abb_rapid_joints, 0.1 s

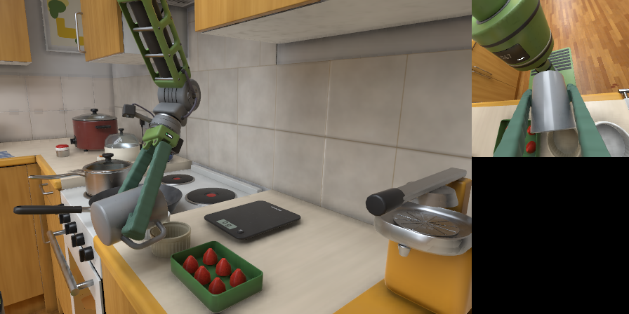R joints -29 48 99 2 72 26, 399 192 89, -56 -27 -78, -11 96 -26, 96. Torso joints 152. Camera 227 -391 351, 60 77 -21, 79 -61 1
MoveAbsJ [-28.8,47.8,98.8,1.8,71.9,25.9], vmax, fine, tool0;
g_MoveTo 95.7;
Set_torso [152.2];

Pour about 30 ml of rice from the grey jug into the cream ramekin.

MoveAbsJ [-27.8,51.2,93.7,2.3,77.9,24.2], vmax, fine, tool0;
g_MoveTo 86.8;
